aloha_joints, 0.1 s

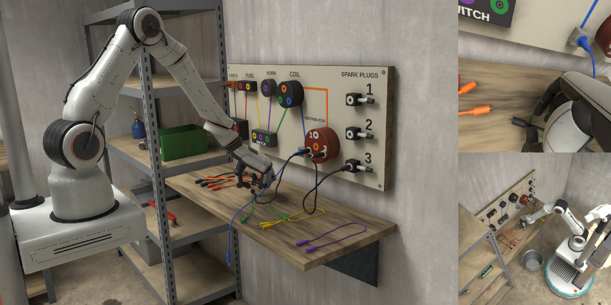R joints -15 34 111 -75 20 110, 674 127 790, 1 19 -98, 85 -52 -10, 12, tips 24 43 155, 25 91 157, 9 62 105, -14 57 94, -31 55 84. Torso joints 512. Base. Camera -118 -1049 1315, 49 83 -26, 85 -52 -7
[-0.254, 0.599, 1.934, -1.315, 0.351, 1.920, 0.09, 0.024, 0.043, 0.155, 0.025, 0.091, 0.157, 0.009, 0.062, 0.105, -0.014, 0.057, 0.094, -0.031, 0.055, 0.084, 0.512, 0.000, 0.000, 0.000]

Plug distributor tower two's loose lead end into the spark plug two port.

[-0.257, 0.604, 1.929, -1.313, 0.354, 1.921, 0.09, 0.024, 0.043, 0.154, 0.025, 0.091, 0.157, 0.009, 0.062, 0.106, -0.014, 0.057, 0.093, -0.030, 0.056, 0.084, 0.512, 0.000, 0.000, 0.000]
